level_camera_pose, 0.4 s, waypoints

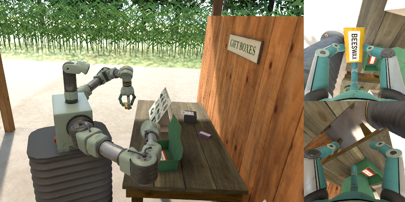R 29 736 931, 4 100 5, -44 -3 90, 85, tips 0 -50 146, 44 25 147, -44 25 147. L -137 588 1418, 3 99 12, 72 -10 69, 50, tips 0 32 146, 28 -16 147, -31 -17 146. Base. Camera 904, 2 36 93, 100 -5 0
R507684483504600505456497590085t500500500i500500500m500500500 L466647605503599512572490569050t500500500i500500500m500500500 B500500500

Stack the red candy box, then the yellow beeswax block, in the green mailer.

R507684483505600506456497590085 L466647605503599511572490569036t500490497i490511496m504504498 B491504421
